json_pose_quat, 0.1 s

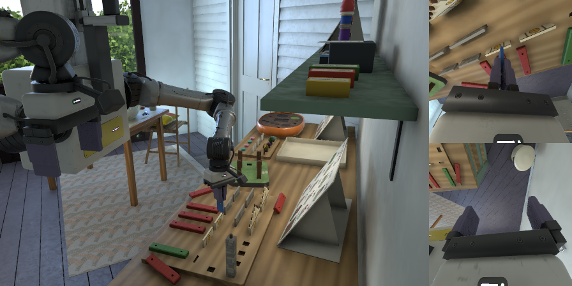R 312 -414 501, 0 0 -100, 0 -100 0, 94. L 399 151 138, 0 0 -100, -65 -76 0, 5. Base. Camera 664 -821 690, -26 91 -34, 96 27 -2
{"right": {"position": [0.312, -0.414, 0.501], "rotation": [0.000, -1.000, 0.000, 0.000], "gripper": 0.094}, "left": {"position": [0.399, 0.151, 0.138], "rotation": [0.001, -0.938, 0.347, 0.000], "gripper": 0.005}, "base": [0.000, 0.000, 0.000]}

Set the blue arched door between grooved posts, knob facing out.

{"right": {"position": [0.312, -0.413, 0.501]}, "left": {"position": [0.404, 0.181, 0.141], "rotation": [0.001, -0.962, 0.272, 0.000], "gripper": 0.000}}
